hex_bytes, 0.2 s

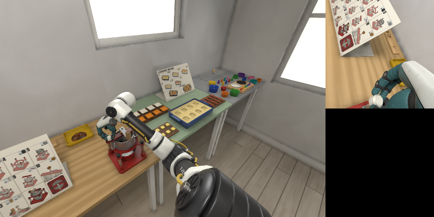R -262 499 491, 0 100 0, -100 0 7, 14, tips 15 32 124, 23 60 125, 6 61 125, -10 42 56, -22 42 51. Base. Camera 746, 0 56 83, 100 0 0

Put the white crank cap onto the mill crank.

5F47166CA800800800FE6800800800800800800800800800800800800800800800800800800
